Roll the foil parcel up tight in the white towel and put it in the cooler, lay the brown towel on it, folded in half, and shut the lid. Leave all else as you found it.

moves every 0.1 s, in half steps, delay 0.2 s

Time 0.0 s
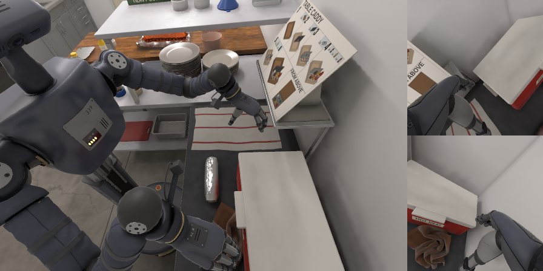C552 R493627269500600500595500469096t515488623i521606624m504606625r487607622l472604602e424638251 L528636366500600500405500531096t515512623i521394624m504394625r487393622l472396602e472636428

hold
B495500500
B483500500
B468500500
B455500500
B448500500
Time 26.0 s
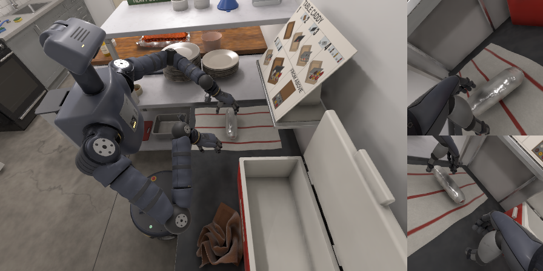C552 R489686377500600499595501530044t515518624i521576625m504577625r488577622l473579609e463667293 L514691442500600500401500513089t515505624i521402625m504402625r488401622l473401605e440638506

R480518571502498500500t500495500i500504500m500504500r500504500l500504500 L414502563500516502500t500499500r500501499
R482522567 L421508556500512500500t501494501i500503501m500501500
R483524559500498498500 L431514544500510500500t500497500i500503500m500503500r500502500l500502501
R485528547t500490500i500510500m500510500r500510500l500507500 L444524527t500497501i500502500m500501500r500502500
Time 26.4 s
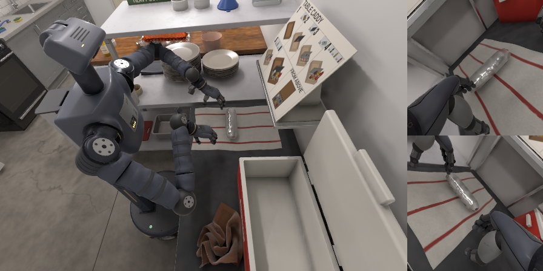C552 R485690393499600500595501532048t515516624i521578625m504578625r488579622l473581609e466671308 L495691456500600500403501524088t515505624i521402625m504402625r488402622l473401605e418631518

R490530535t500497500i500504500m500504500r500503500l500503500 L457532512500502502500t500493501i500504500m500502500r500503500l500503501
R495524524t500490500i500510500m500510500r500510500l501505499 L472528504t500501500i500499500m501500500
R495516516t500491500i500508500m500509500r500508500l500507498e501502510 L484518501t500495500i500502500m500502500
Ri500508500m500508500l500507498 L492510500t500503499i500500499
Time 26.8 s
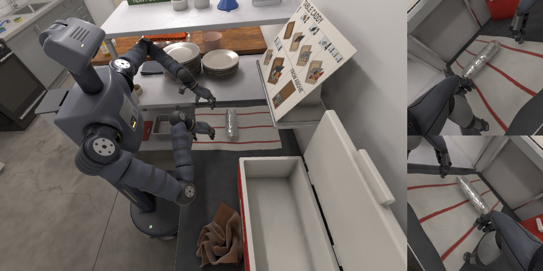C552 R481696403500600499594500533062t515508624i521586625m504586625r488586622l473587610e465675318 L483696460500600500404500528079t515499626i521406626m504404625r488404621l473404607e404627521

Lt500499500i500501500
Rl500503499 Lt500492501i500505501m500504500
Lt500502499i500499500m500501500l500502501
R500502500
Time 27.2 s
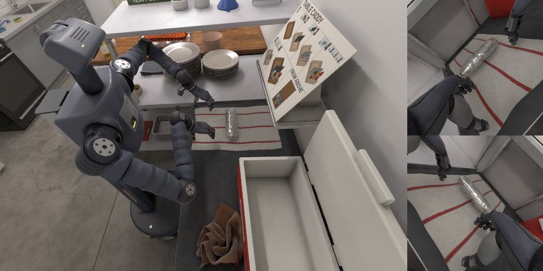C552 R481698405500600500594500533079t515500624i521594626m504594625r488594622l473594607e466675320 L482698461500600500404500527078t515499625i521406625m504405625r488405621l473405606e403627521

R500506500 L502504500i500497499m500498500
R500512500 L500512502l500499500
R500524502 L500524502500502498500
R498532504 L498530502
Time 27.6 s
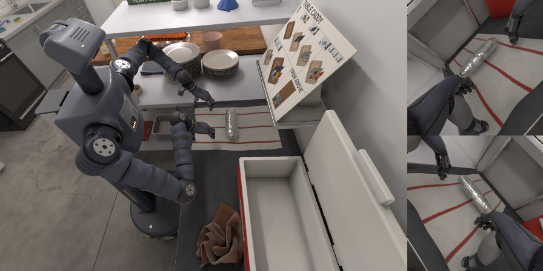C552 R481699405500600500594500533080t515499624i521594626m504594625r488594622l473596607e465675320 L482699461500600500404500527080t515500624i521406625m504406625r488405621l473406607e403627521

R498534502502502498500 L498532502l500499500
R498532502 L500532502498500498500
R498526502 L500526500
R500520500 L500518500
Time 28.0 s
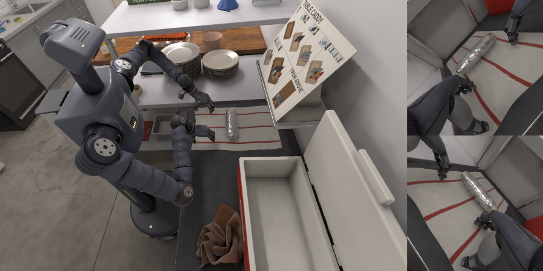C552 R481705405501600501595499532080t515499624i521594626m504594625r488594622l473596607e463677318 L482705461501600500404501528080t515501624i521406625m504406625r488405621l473405607e403629521

R500512500 L500510502
R500506500 L500506500
hold
Lt500499501
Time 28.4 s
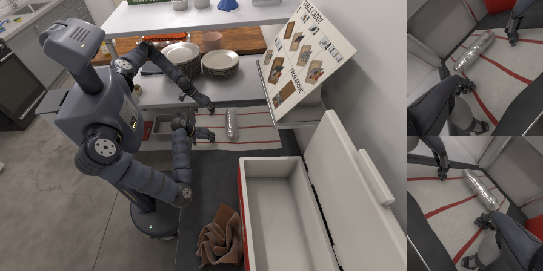C552 R481709405501600501595499532080t515499624i521594626m504594625r488594622l473596607e461679318 L482708461502600499404502528080t515501624i521406625m504406625r488405621l473406607e404630521

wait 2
Rt501506501i500496500m500496500r500497500l500497501 Lt501495500i500505500m500504500r500505500l500504501
Rt500506500m500495500r500496500l500496502 Lt501496500i500506500m500505500r500506500
Ri500496500r500496500
R500506500i500499500m500499500r500495500l500496502 Lt501494500m500504500
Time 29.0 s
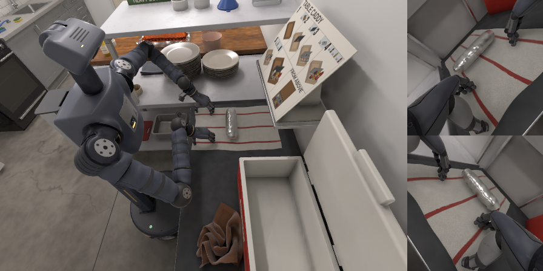C552 R481709405501600501595499532079t515499624i521593626m504594625r488594622l473595607e461679318 L482708461501600499404501528080t514501625i521407625m504406625r488406621l473407608e404631521

Rt501514501i500494500m500496500r500495500l500495501 Lt501490501i500504500m500502500r500505500l499501500
Rt501523500i500490500m500493500 Lt501481501i500509501m500504500
Rt502526500i500489500m500492500l500498500 Lt501474500i500512500m500507500r500505500l499501499
Rt502526499i500491500m500492500r500497500l499500499 Ll499499499
